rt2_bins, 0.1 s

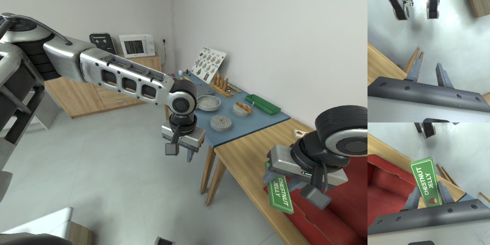R 328 -194 922, 7 -1 -100, 14 99 0, 44. L 352 78 922, -1 0 -100, 26 96 0, 38. Base. Camera 123 20 1260, 74 18 -64, 24 -97 0

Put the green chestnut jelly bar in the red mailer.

0 128 128 128 128 128 128 175 128 128 128 128 128 128 166 128 128 117
